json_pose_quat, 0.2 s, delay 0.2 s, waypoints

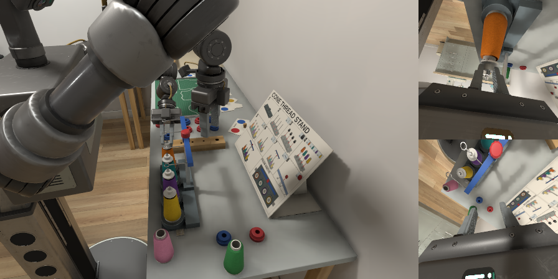R 444 -129 329, 0 0 -100, 67 75 0, 51. L 344 96 148, -15 -73 -66, 98 -20 0, 21. Base. Camera 291 -661 675, 22 79 -57, 96 -27 1
{"right": {"position": [0.444, -0.129, 0.329], "rotation": [0.000, 0.356, 0.934, -0.002], "gripper": 0.051}, "left": {"position": [0.344, 0.096, 0.148], "rotation": [0.259, 0.707, 0.575, -0.320], "gripper": 0.021}, "base": [0.000, 0.000, 0.000]}

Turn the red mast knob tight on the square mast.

{"left": {"position": [0.341, 0.099, 0.146], "rotation": [0.256, 0.708, 0.574, -0.322], "gripper": 0.000}, "base": [0.000, 0.000, 0.001]}
